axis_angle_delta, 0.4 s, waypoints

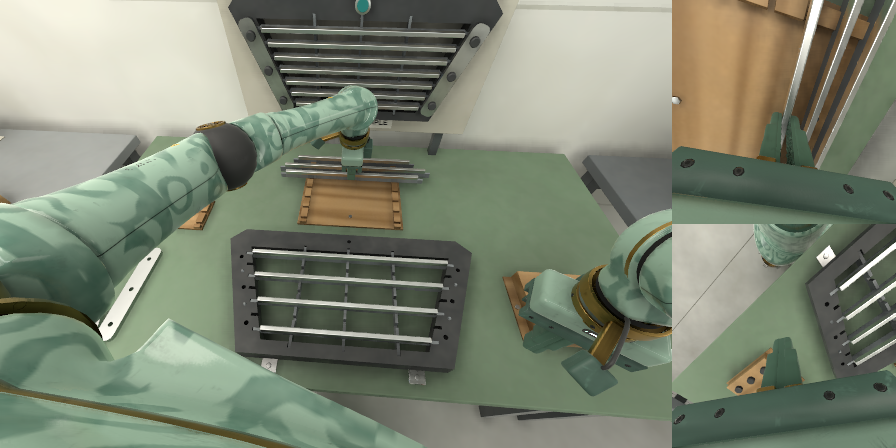R 322 -179 152, -1 1 -100, 15 99 1, 0. L 648 211 43, 16 5 -99, 93 33 17, 8. Base. Head 23 53. Camera 125 29 544, 56 24 -80, 40 -92 0

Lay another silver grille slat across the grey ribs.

right position: 0.0 0.0 0.0
left position: -5.2 -1.9 4.8; rotation: -0.47 0.86 0.19 0.8; gripper: 0.0
base: 0.0 0.0 0.0
head: -0.1 0.0
